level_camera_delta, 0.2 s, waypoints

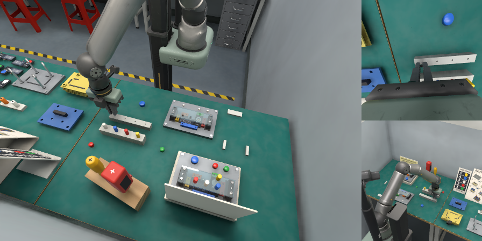R -250 565 417, 0 100 0, 96 0 -27, 8. Base. Camera 1440, 3 83 56, 100 -4 0

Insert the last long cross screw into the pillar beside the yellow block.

R510441500500500500492
